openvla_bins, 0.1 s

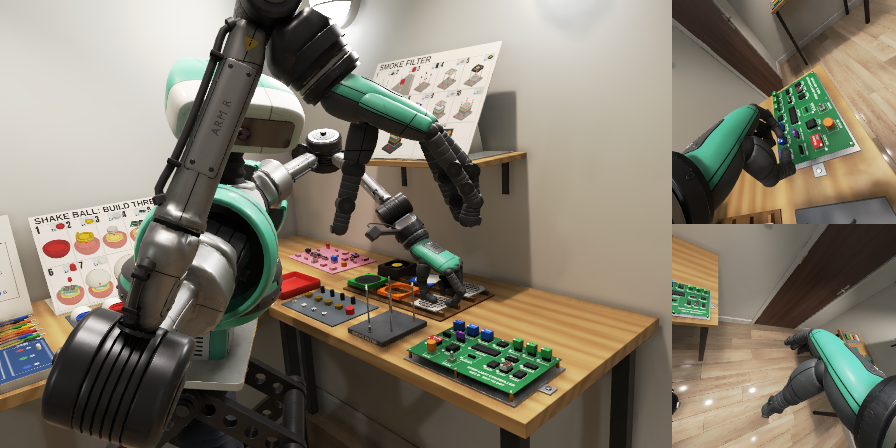R 62 -7 480, 9 97 21, 99 -10 4, 96, tips 15 -12 123, 21 106 124, 4 106 125, -13 107 122, -28 104 102. L 215 166 1020, 13 98 17, -73 -2 68, 8, tips 17 -30 106, 18 -64 108, 7 -43 74, -10 -40 65, -21 -39 60. Base. Camera 486, -9 -97 -21

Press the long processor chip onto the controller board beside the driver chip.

128 128 128 128 128 128 255 128 128 128 128 128 128 128 128 128 128 128 128 128 128 128 137 121 146 126 105 124 27 128 128 128 128 128 128 128 128 128 128 128 128 128 128 128 128 128 128
